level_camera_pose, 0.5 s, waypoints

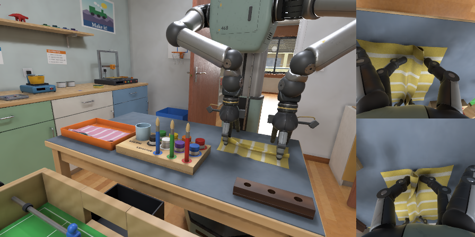R 208 298 710, 2 100 1, 47 -2 88, 16, tips 0 -18 145, 23 101 131, 0 16 147, -23 103 129. L 367 298 603, -3 100 -8, -45 -9 -89, 36, tips 0 27 145, 23 -101 130, 0 -26 146, -23 -101 131. Base. Camera 318, 1 29 96, 100 -2 0
R552574428502600501547498588016t500500500i500500500m500500500r500500500 L592574401497600492455491411036t500500500i500500500m500500500r500500500 B500500500

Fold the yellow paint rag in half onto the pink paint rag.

R552575427502600501547498588000t500509500i500502499m500488499 L591575399497600492455491411018t500492499i500500499m500510498r500501500
